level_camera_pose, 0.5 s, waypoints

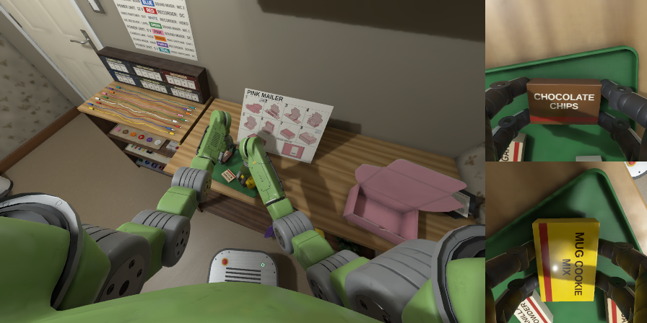R 34 752 379, 0 100 0, -84 0 -54, 49, tips 18 -32 146, 18 33 146, -18 33 146, -18 -32 146. L -90 751 517, 0 100 0, 61 0 79, 63, tips 18 38 146, 18 -42 146, -18 -41 146, -18 38 146. Base. Camera 779, 0 84 54, 100 0 0
R508688345500600500416500446049t500500500i500500500m500500500r500500500 L477688379500600500561500579063t500500500i500500500m500500500r500500500 B500500500

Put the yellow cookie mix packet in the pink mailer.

R512668344501600500407501462035t500531488i500455480m500457482r500542482 L479668369500600500545500589048t500468490i500548483m500548482r500455483
